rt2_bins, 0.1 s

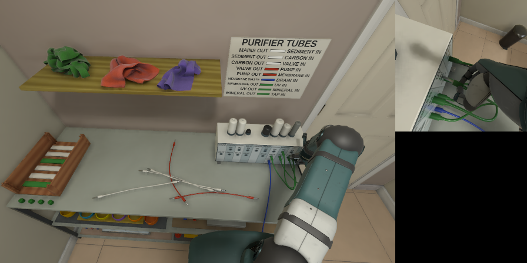R 597 -341 927, 41 42 -81, -18 -83 -53, 0, tips 17 35 106, 19 56 108, 7 45 63. Base. Head 2 48. Camera 19 176 1794, 67 2 -74, 4 -100 0

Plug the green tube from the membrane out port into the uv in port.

0 127 128 128 128 128 128 255 128 127 129 128 129 129 128 128 128 128 128 128 128 128
